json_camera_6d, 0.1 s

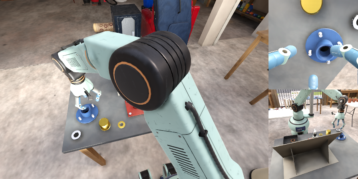R -233 55 608, 0 64 77, -98 14 -11, 65, tips 0 -40 146, 35 20 146, -35 20 146. Base. Camera 650, 0 -64 -77
{"arm": {"position": [-0.233, 0.055, 0.608], "rotation": [0.177, 0.759, -0.627, -0.984, 0.138, -0.111], "gripper": 0.065, "thumb": [0.000, -0.040, 0.146], "index": [0.035, 0.020, 0.146], "middle": [-0.035, 0.020, 0.146]}, "base": [0.000, 0.000, 0.000]}

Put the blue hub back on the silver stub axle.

{"arm": {"position": [-0.267, 0.076, 0.623], "rotation": [0.212, 0.755, -0.621, -0.977, 0.159, -0.140], "gripper": 0.065, "thumb": [0.000, -0.040, 0.146], "index": [0.035, 0.020, 0.146], "middle": [-0.035, 0.020, 0.146]}, "base": [0.000, 0.000, 0.000]}
